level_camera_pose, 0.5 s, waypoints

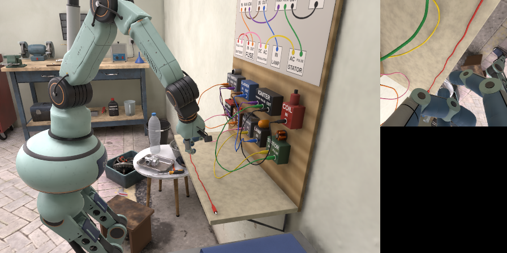R 22 417 859, 17 88 44, -97 22 -8, 26, tips 0 28 102, 15 9 147, -15 9 146. Base. Camera 547, 0 37 93, 100 -1 0
R506604465517588544403522492026t500500500i500500500m500500500 B500500500

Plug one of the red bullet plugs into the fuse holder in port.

R501610481514586549428542445025
